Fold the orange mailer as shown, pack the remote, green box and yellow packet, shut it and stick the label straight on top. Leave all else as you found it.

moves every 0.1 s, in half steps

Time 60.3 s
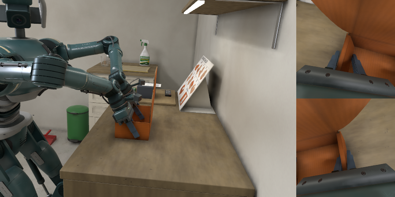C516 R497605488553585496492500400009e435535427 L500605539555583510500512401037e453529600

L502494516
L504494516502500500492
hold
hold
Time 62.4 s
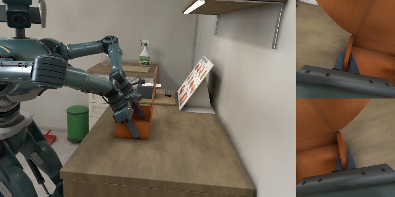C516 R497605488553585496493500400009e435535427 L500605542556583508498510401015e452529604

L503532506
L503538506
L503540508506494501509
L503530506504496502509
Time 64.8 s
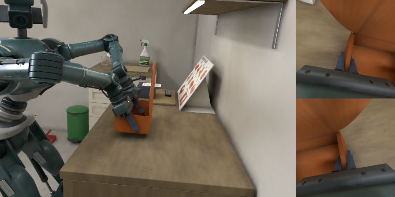C516 R496599491554584495491500400009e432532429 L499601544553585496491500400009e451528613

B498522488
B498525486
B497528484
B497530483
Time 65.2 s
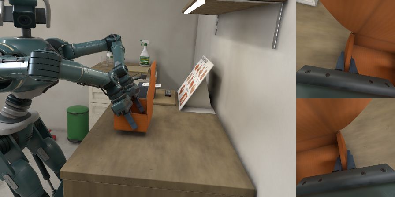C516 R494599496553584493487500401009e428532437 L500601548553585493487500401009e454528619

B497533482
B496535481
B496537479
B496538478
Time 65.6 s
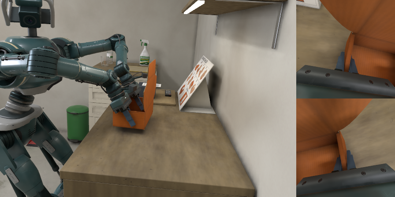C516 R492599504553584490481500402009e423532448 L500601555553584490481500402009e459528628

B497539478
B496540478
B496540478
B496540477
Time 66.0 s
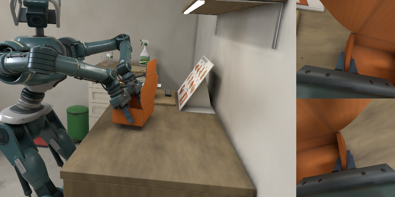C516 R490599512552584487475500403009e418532461 L502601563552584487475500403009e465528639

B497540477
B496540478
B496538479
B496537480
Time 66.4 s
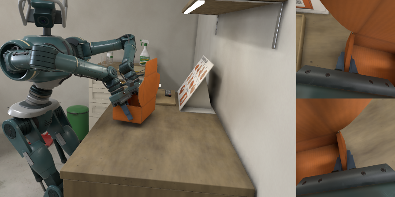C516 R489599520551584483468500405009e413532474 L504601571551584483469500405009e472528648

B497535480
B497533481
B497530483
B497528485
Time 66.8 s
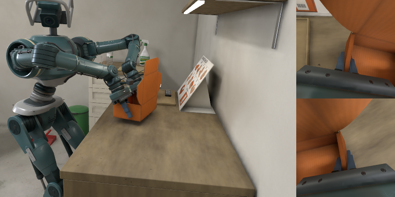C516 R488599527550584481463500407009e410532485 L506601577550584481464500407009e478528656

B497525486
B498522487
B498518490
B499515492
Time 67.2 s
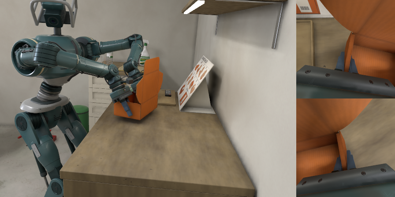C516 R488599532550584479460500408009e408532493 L507601581549584479461500408009e483528661

B499511494
B499508495
hold
hold
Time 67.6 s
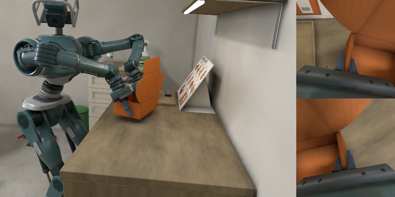C516 R488599533549584478459500409009e408532496 L508601582549584478459500409009e484528663

hold
hold
hold
R502512500 L502510498500500500500
R504524498 L506522495500500498500
